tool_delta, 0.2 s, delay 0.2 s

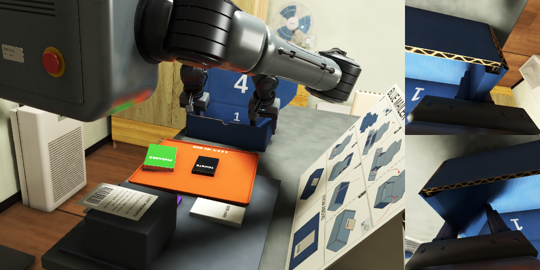R 242 430 1130, 18 91 39, -95 5 32, 59. L 10 450 1211, 12 92 38, -95 -1 32, 15. Base. Camera 1403, 3 38 92, 100 -7 0

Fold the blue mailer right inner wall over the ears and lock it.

R502491504501500500490 L501500501499499500495
